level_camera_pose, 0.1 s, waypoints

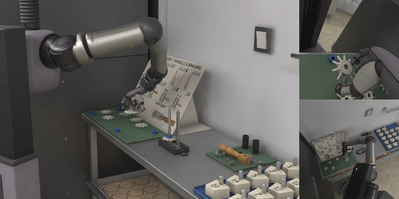R -71 516 1722, -6 97 -24, -95 2 31, 18, tips 14 18 90, 14 60 92, 5 37 54, -8 36 48. Base. Camera 593, 0 26 97, 100 0 0
R482629680494597476405502531018t500500500i500500500m500500500r500500500 B500500500

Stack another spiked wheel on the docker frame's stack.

R495616665493596473405502531003t500502499i501496498m500500501 B500500501
